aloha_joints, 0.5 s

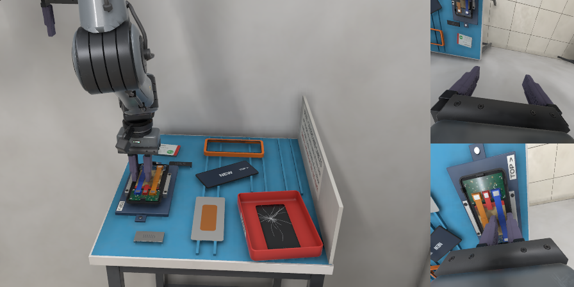R joints -32 9 -3 96 -13 -62 19, 190 -261 40, 0 0 -100, 1 100 0, 22. L joints 15 -8 -45 98 11 -115 36, 387 -65 340, 0 0 -100, 0 100 0, 94. Torso joints 699. Base. Camera -737 -472 655, 87 3 -49, 4 -100 2
[0.257, -0.145, -0.791, 1.717, 0.195, -2.007, 0.620, 1.00, -0.565, 0.157, -0.051, 1.669, -0.230, -1.082, 0.337, 0.24, 0.699, 0.000, 0.000, 0.000]

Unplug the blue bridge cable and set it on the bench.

[0.257, -0.145, -0.791, 1.717, 0.195, -2.007, 0.620, 1.00, -0.565, 0.159, -0.053, 1.669, -0.231, -1.083, 0.335, 0.08, 0.699, 0.000, 0.000, 0.000]
